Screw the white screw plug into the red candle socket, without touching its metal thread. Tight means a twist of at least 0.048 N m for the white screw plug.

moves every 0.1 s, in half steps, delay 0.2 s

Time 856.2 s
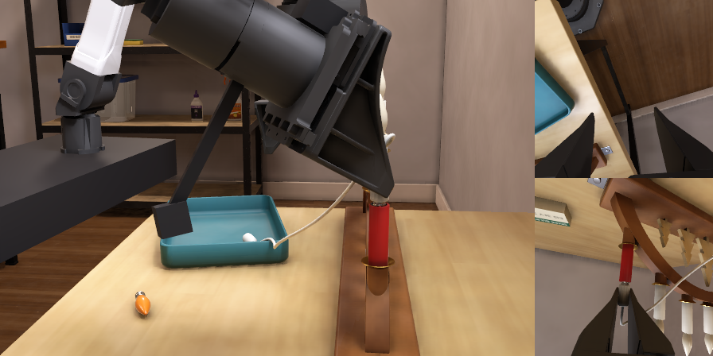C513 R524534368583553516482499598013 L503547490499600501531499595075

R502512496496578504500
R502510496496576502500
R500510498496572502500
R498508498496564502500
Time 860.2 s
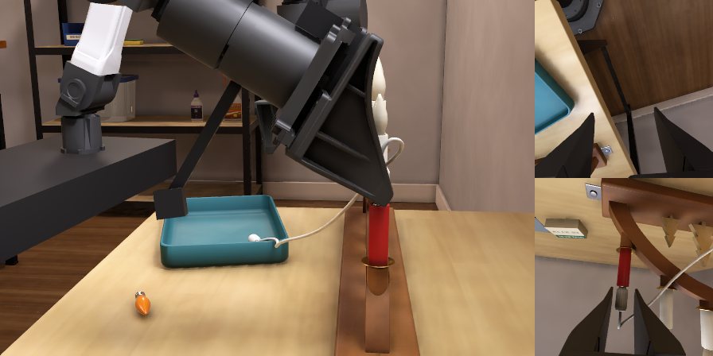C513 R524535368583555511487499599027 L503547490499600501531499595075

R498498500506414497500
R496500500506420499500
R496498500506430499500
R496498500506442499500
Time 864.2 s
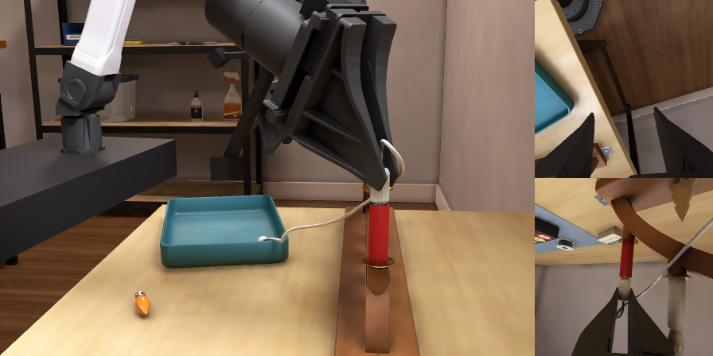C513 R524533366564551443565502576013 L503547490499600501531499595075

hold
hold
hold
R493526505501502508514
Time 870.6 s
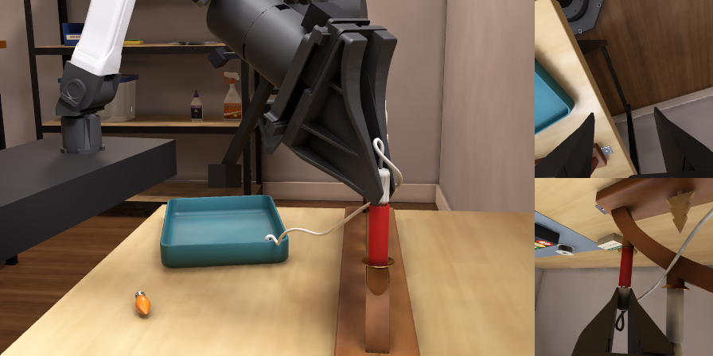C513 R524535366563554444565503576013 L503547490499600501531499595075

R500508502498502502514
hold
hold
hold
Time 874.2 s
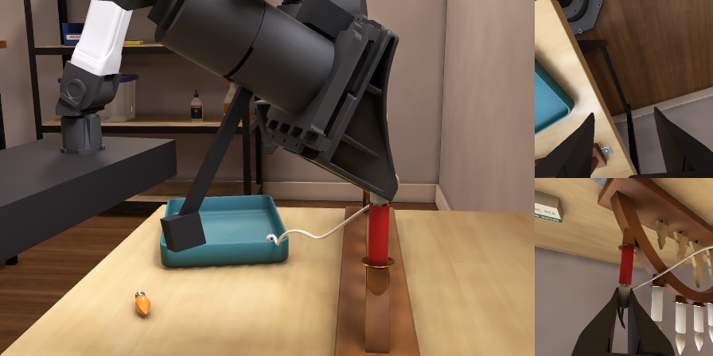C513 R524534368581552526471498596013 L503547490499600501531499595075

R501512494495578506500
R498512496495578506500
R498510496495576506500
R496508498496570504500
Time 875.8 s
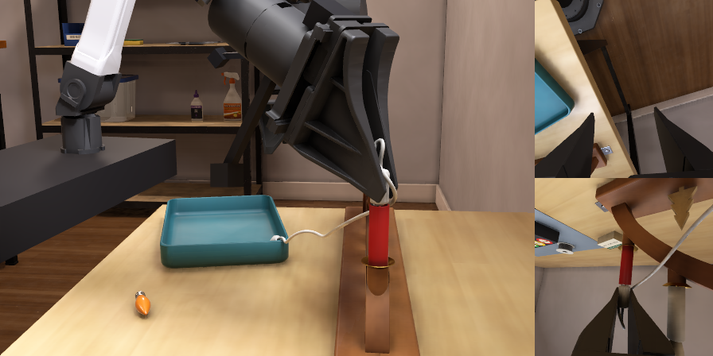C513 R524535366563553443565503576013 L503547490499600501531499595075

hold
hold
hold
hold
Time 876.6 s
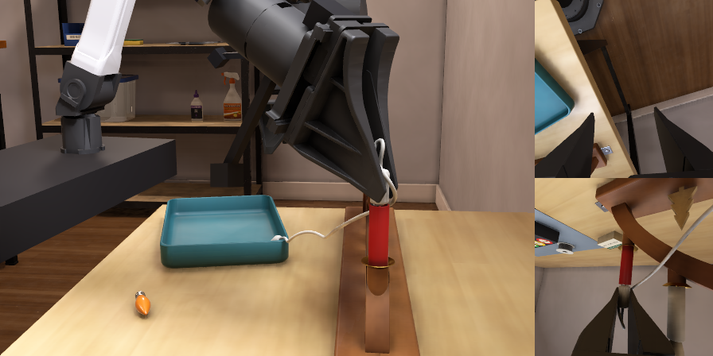C513 R524535366563553443565503576013 L503547490499600501531499595075

hold
R497508506498502504514
hold
R499508506500500502500
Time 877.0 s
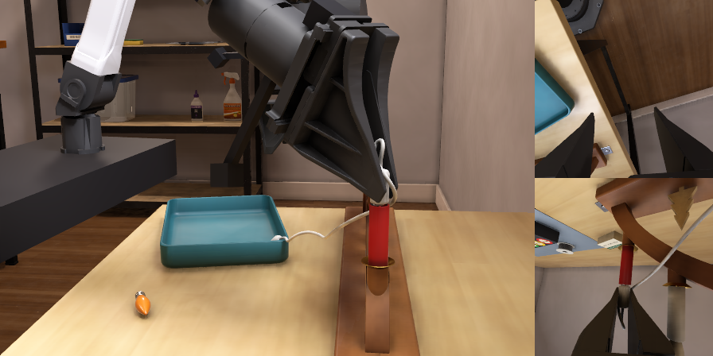C513 R524535366563553443565503576017 L503547490499600501531499595075

hold
R500508504500498502500
R502504502502482500500
R502498500504464496500
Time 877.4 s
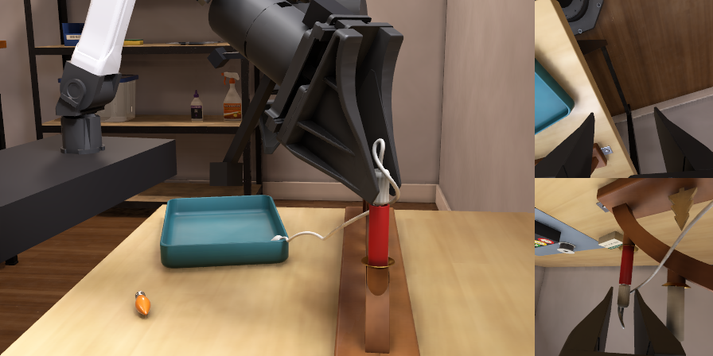C513 R524535366563553443566504575027 L503547490499600501531499595075

R500496502506444497500
R498486500504432496500
R502478502505422494500
R502478504503414492500
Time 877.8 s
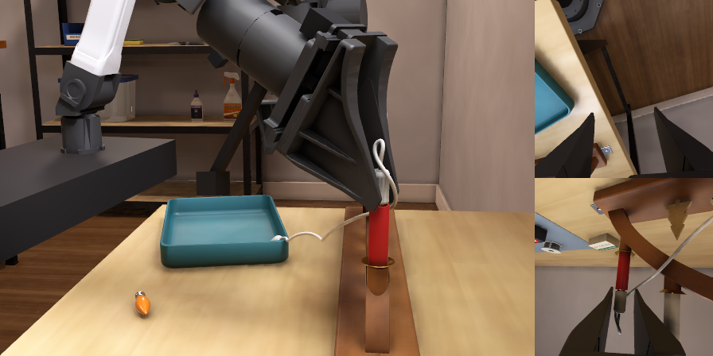C513 R524537366573555459548502588027 L503547490499600501531499595075

R501490506505412494500
R502502504506410499500
R500498504506412499500
R500496502506412497500
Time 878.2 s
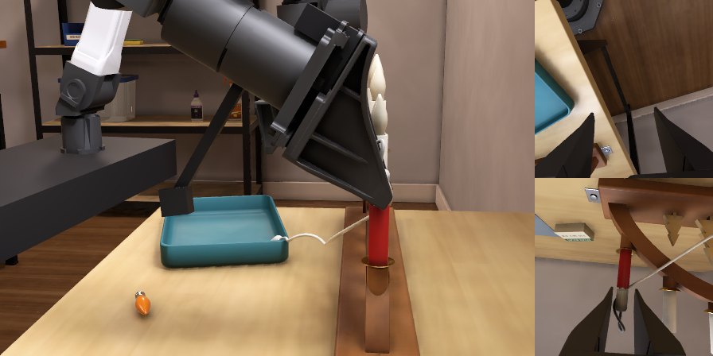C513 R524536367584555501500499600027 L503547490499600501531499595075

R500496500506412497500
R496498500506414497500
R494500499506422497500
R494498499506430497500
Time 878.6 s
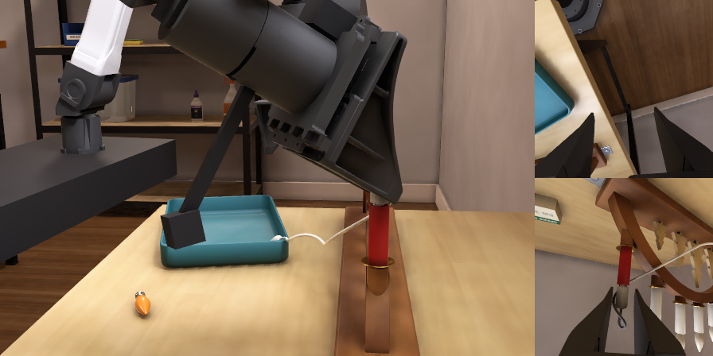C513 R524535368572552545449496586027 L503547490499600501531499595075

R494498499506442497500
R494496497506456499483
R494496497504474498500
hold
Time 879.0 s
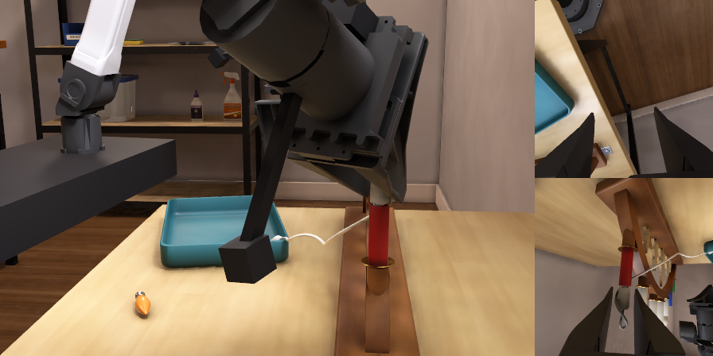C513 R523534369549550571420495559027 L503547490499600501531499595075

R502496496502496496500
R500500498502500500500
R498502502500512502496
R498502504498528502504
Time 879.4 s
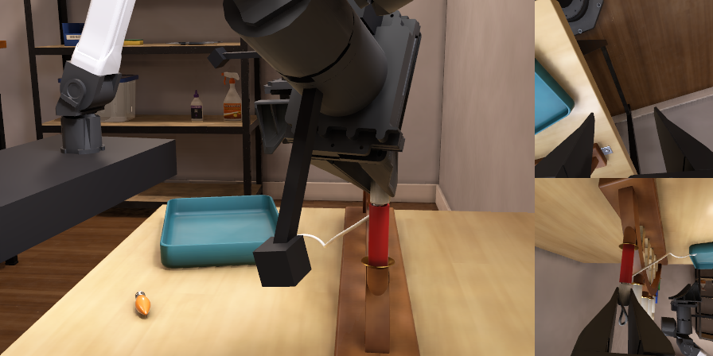C513 R523533369545549575415497553013 L503547490499600501531499595075

R496506500496546504500
R494514499495558508500
R490520499497568510500
R488520499497574510500
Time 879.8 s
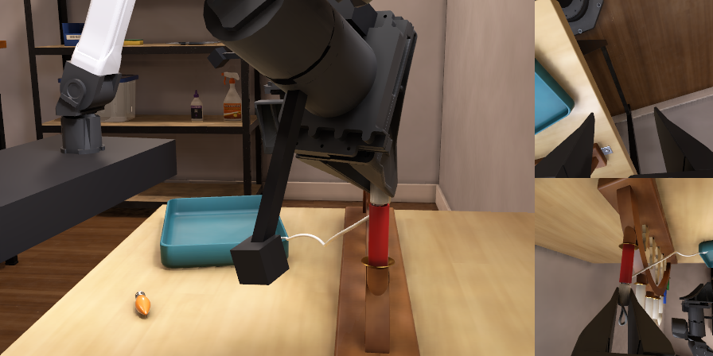C513 R525531369558548566425500566013 L503547490499600501531499595075

R488518499499578508500
R488512497497578508500
R490508495497578506500
R492502495498578504500
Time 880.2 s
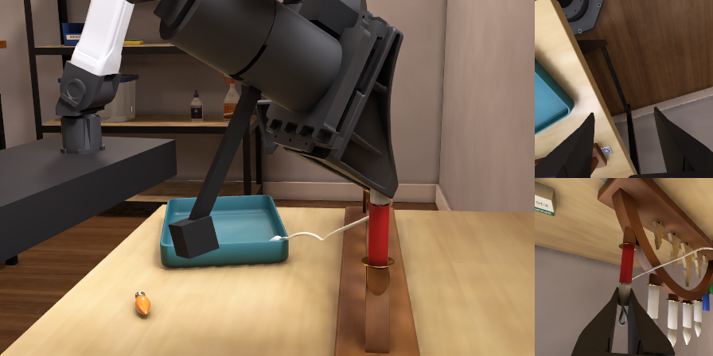C513 R525533368579551535460499592013 L503547490499600501531499595075

R497506494498578504500
R499514494495578506500
R498514496495578506500
R498514498493576505500
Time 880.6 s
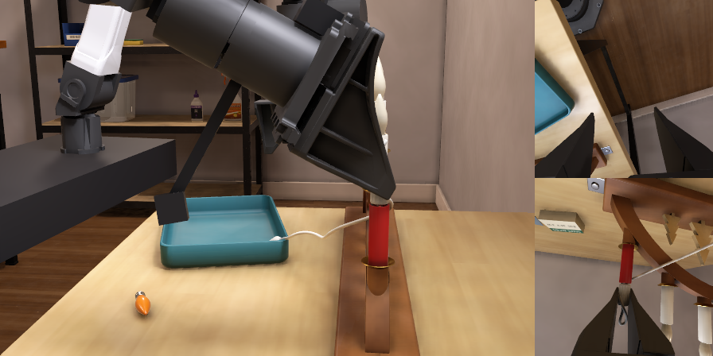C513 R525535367585553496505499600013 L503547490499600501531499595075

R496512498495570506500
R496512500496562504500
R496510502496550504500
R496510502496540504500
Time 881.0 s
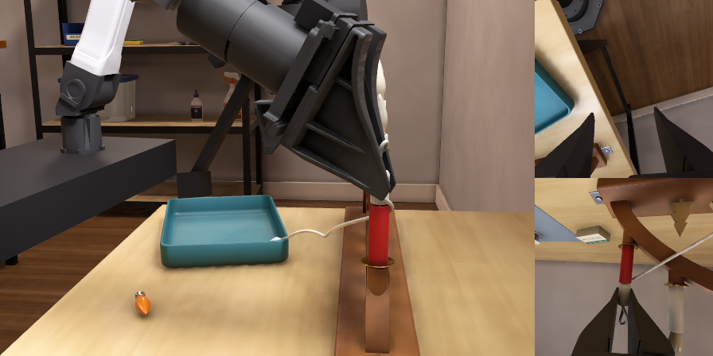C513 R524535366574554459547502588013 L503547490499600501531499595075

R496510504498524504500
hold
hold
hold
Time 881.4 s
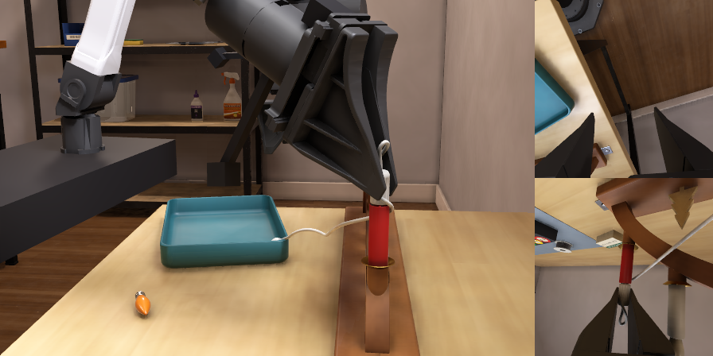C513 R524535366563553444565503576013 L503547490499600501531499595075

hold
hold
hold
hold
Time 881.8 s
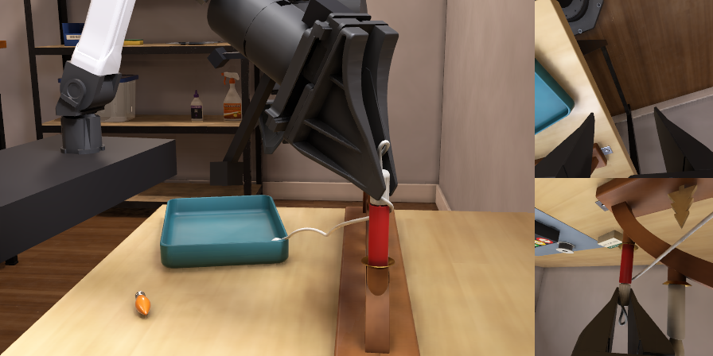C513 R524534366563553443565503576013 L503547490499600501531499595075

hold
hold
hold
hold
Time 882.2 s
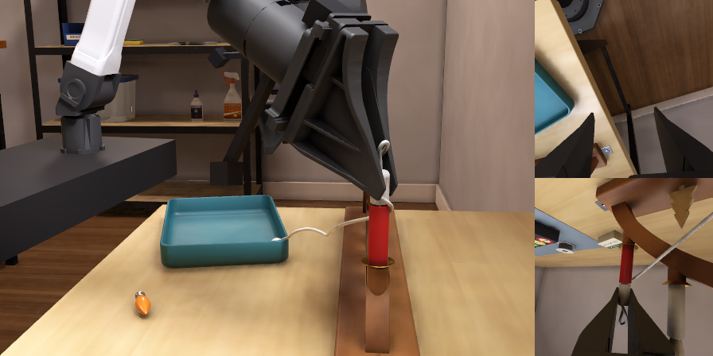C513 R524534366563553443565503576013 L503547490499600501531499595075

R497512506500502504514
hold
R499510506500500502500
R501506506
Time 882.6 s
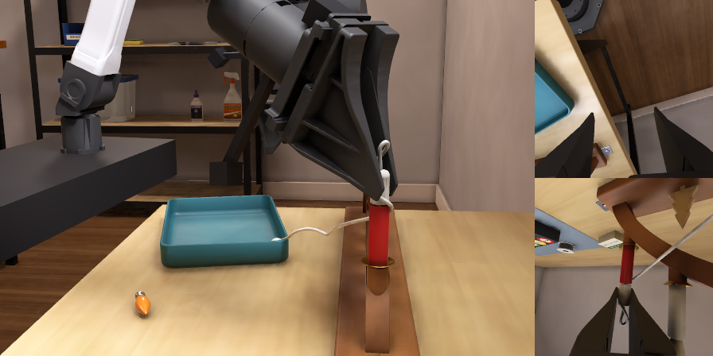C513 R524535365562553443566504575027 L503547490499600501531499595075

R502502504500490500500
R502494502502474498500
R500492502504452496500
R498486500504438496500
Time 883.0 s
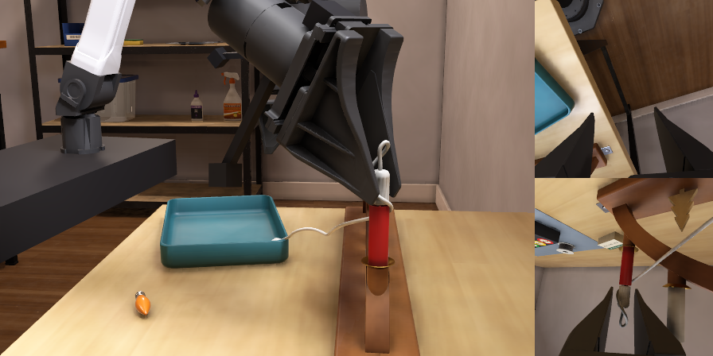C513 R524536366565554446562503579027 L503547490499600501531499595075

R500480498503428494500
R502478500503420492500
R502484504505414494500
R503498506506410497500
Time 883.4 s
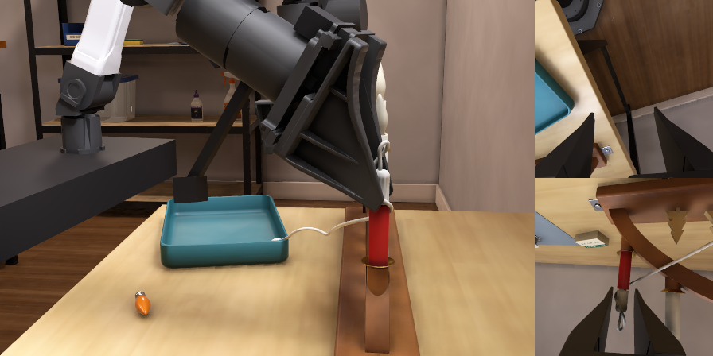C513 R524536366581555478526501597027 L503547490499600501531499595075

R501502506506410499500
R500498504506410497500
R500498502506412497500
R498498500506414497500
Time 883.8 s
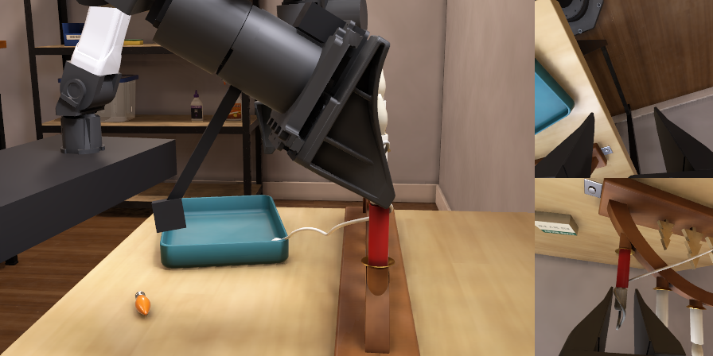C513 R524535368581554524473497596027 L503547490499600501531499595075

R494500499508418497500
R494500497506426497500
R494498497506438497500
R496498498506450499500
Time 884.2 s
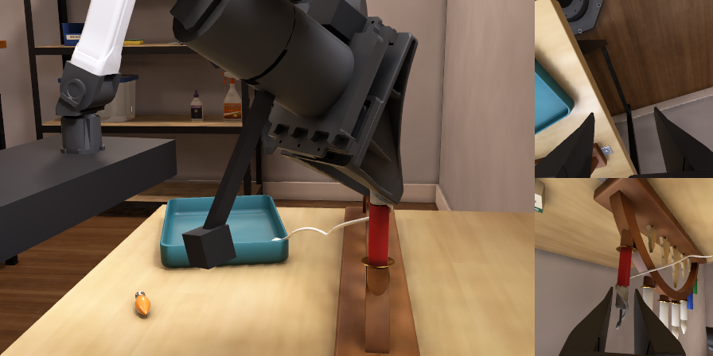C513 R523534369560551561430496572027 L503547490499600501531499595075

R496498500506464499482
hold
hold
hold
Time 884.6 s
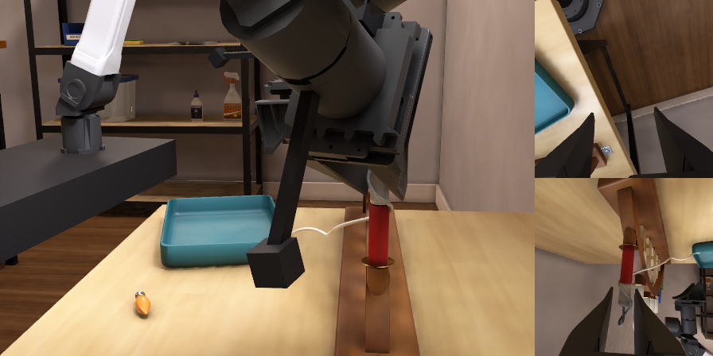C513 R522534369544549575416495553013 L503547490499600501531499595075

R500506500500506500500
R498506504498518502500
R498506502494536503500
R494512497493552505500
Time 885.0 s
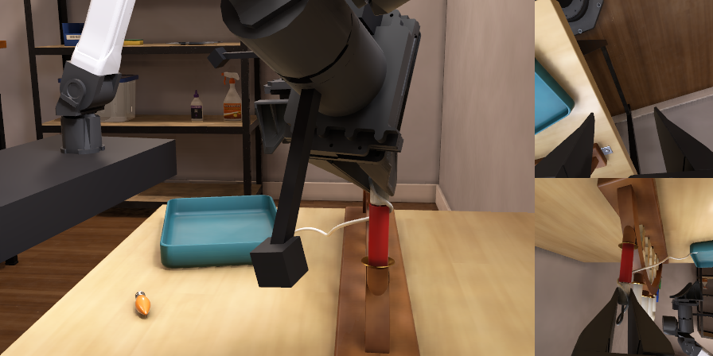C513 R524531369548548573417498556013 L503547490499600501531499595075

R492516497495564508500
R490518499497572508500
R490518497497576508500
R490514497497576508500
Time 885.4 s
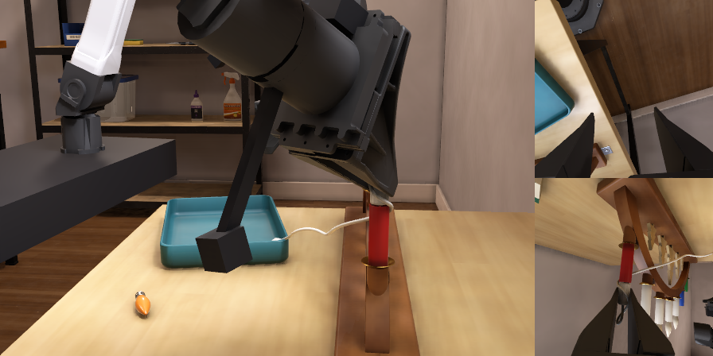C513 R525532369569549552440499580013 L503547490499600501531499595075

R492508497497578506500
R494502495498578504500
R496504496496578502500
R496514496495578506500
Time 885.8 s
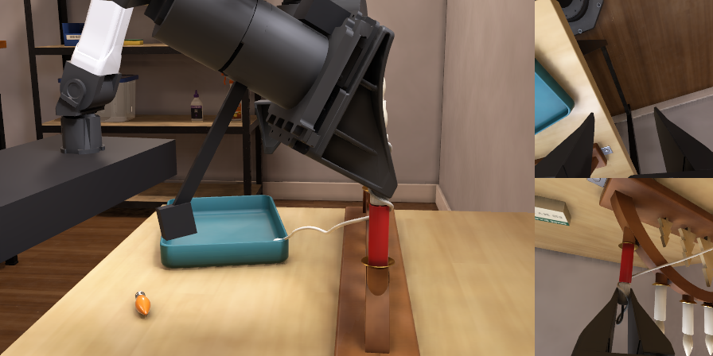C513 R524534368584552516482499598013 L503547490499600501531499595075

R496516496495578506500
R496516496495576506500
R494514497495574506500
R494514499497568506500
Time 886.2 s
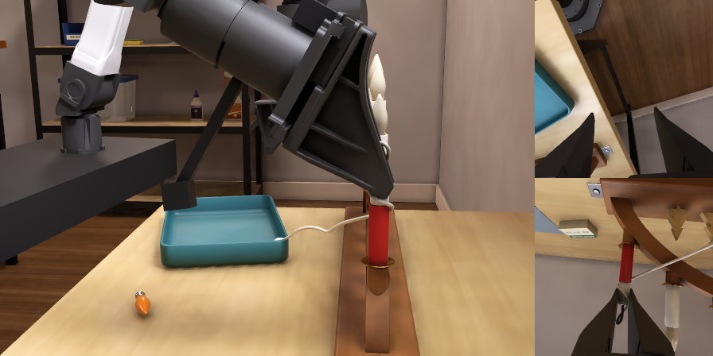C513 R525535367581553476527501596013 L503547490499600501531499595075

R494512499498558504500
R494512501498546504500
R494512503498532504500
hold
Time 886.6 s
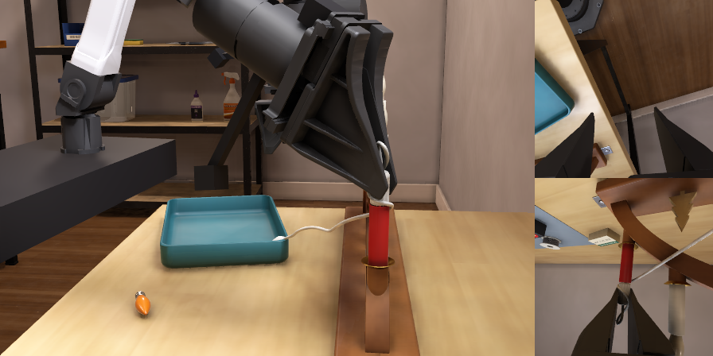C513 R524534366568553449559503581013 L503547490499600501531499595075

R495514506500508504500
hold
hold
R495514506500500504514
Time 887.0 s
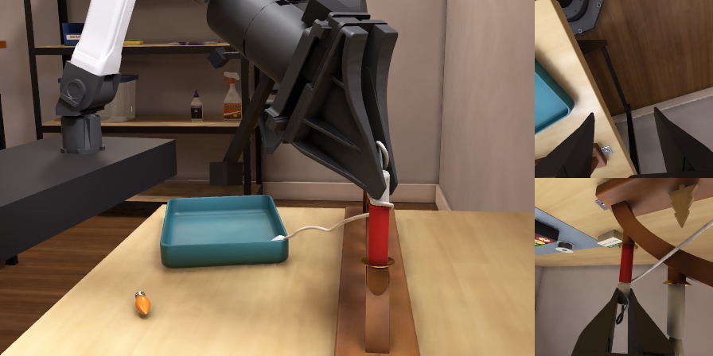C513 R524534366564552443565503576013 L503547490499600501531499595075

hold
hold
hold
R496510502500492504500
R498502498502476500500
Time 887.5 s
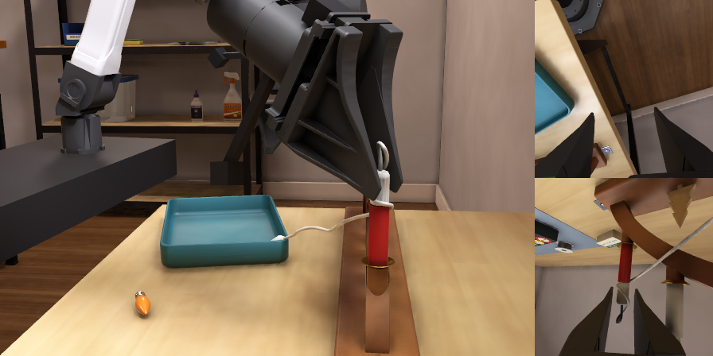C513 R524534366564552444565503576027 L503547490499600501531499595075

R498498502502456498500
R496490500504440496500
R500482498505428494500
R502476500503418492500
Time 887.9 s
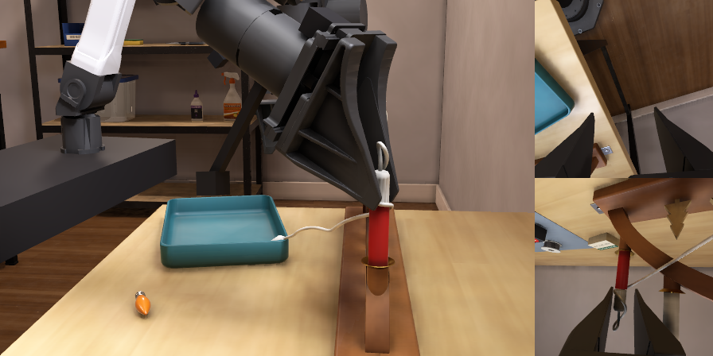C513 R524537366573554459548502588027 L503547490499600501531499595075

R504482502503412494500
R502496504504412498500
R500502504506412499500
R498500504506412497500
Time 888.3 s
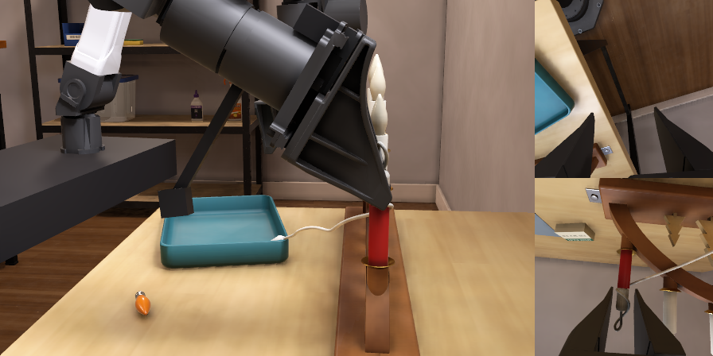C513 R524536367584555500500499600027 L503547490499600501531499595075

R500496502506412497500
R500496500506412497500
R496498500506418499500
R494500499508426499500
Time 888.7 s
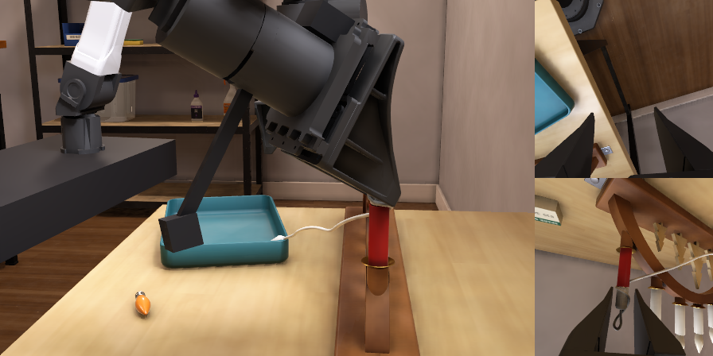C513 R524535368573552544450497586027 L503547490499600501531499595075

R492500499506438499500
R494500499506450497500
R496500500504464498483
R498500500504480498500
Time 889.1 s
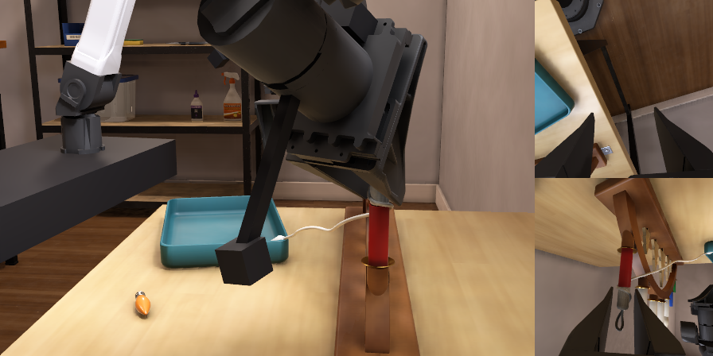C513 R523534369550550571420495560027 L503547490499600501531499595075

R500500498
hold
R500506500500506500500
R498502504498520502496
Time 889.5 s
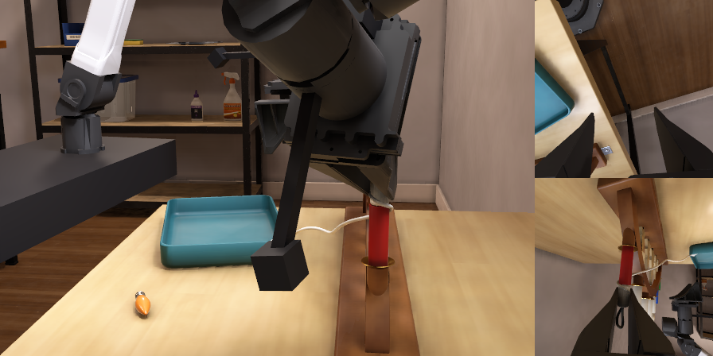C513 R523533369545549575415496553014 L503547490499600501531499595075

R498504502496536502504
R496510500493552505500
R494514499495562508500
R492516497495570508500
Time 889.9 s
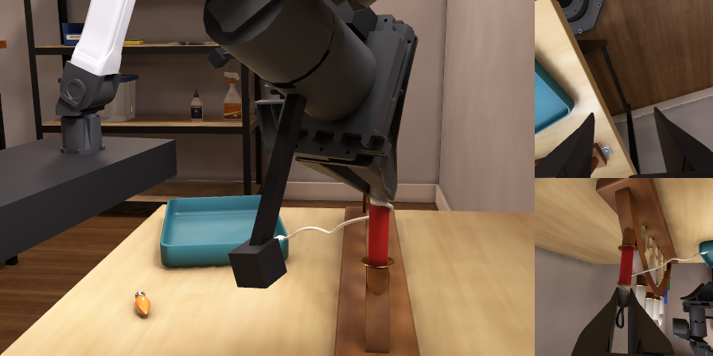C513 R524532369558549565426499567013 L503547490499600501531499595075

R492514497497574506500
R492510497495578506500
R492504495496578504500
R494498495496578502500
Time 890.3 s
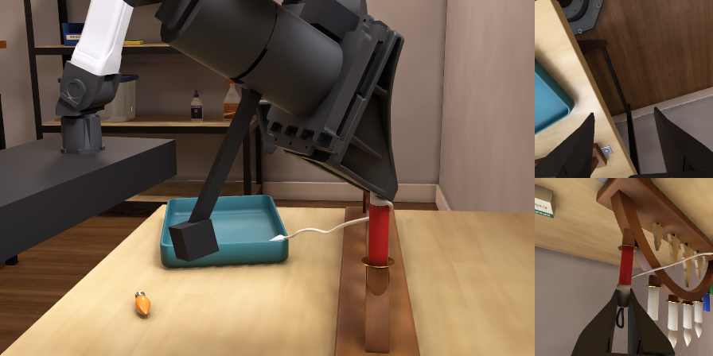C513 R524534369578552536460498591013 L503547490499600501531499595075

R497502494496576502500
R498512496495576506500
R498514496495578506500
R496514496495578506500
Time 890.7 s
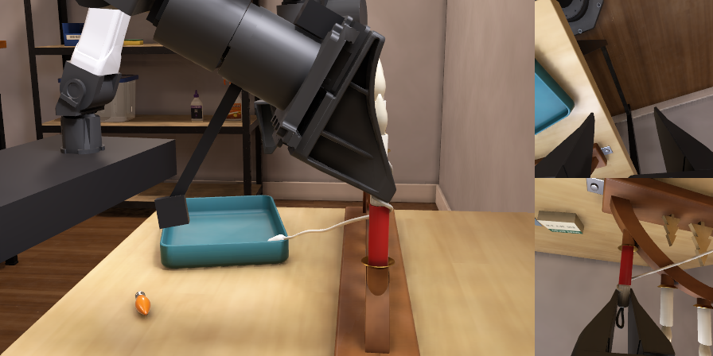C513 R525535367585553497504500600013 L503547490499600501531499595075

R492514497495576506500
R490514499495570506500
R490512501495560506500
R488512503495548506500
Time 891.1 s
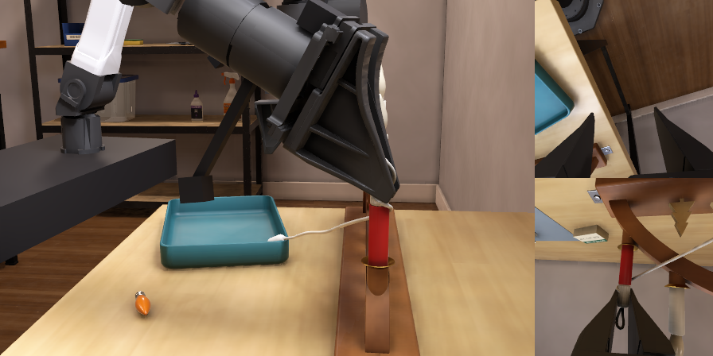C513 R525535366575553461546501589013 L503547490499600501531499595075

R490512505497534506500
hold
hold
R491514509
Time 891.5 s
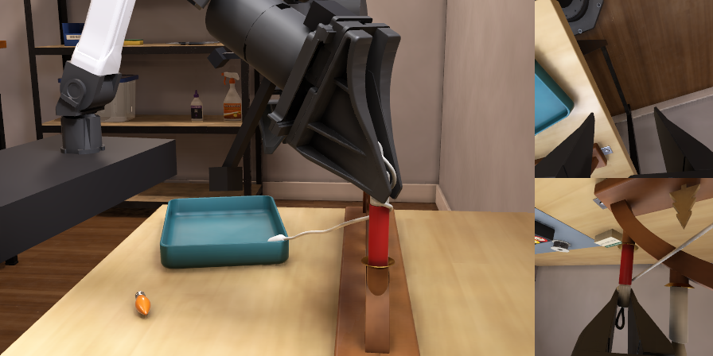C513 R525535365565552444564502577013 L503547490499600501531499595075

hold
R491514509
hold
R491514509499502506514
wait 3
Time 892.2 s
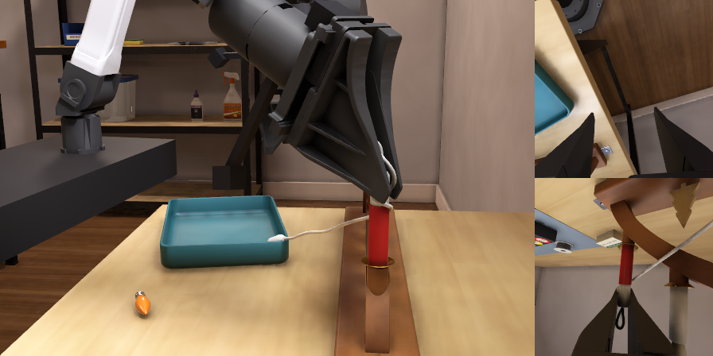C513 R525535365564553444565502576025 L503547490499600501531499595075

hold
hold
hold
R475500514498502502500
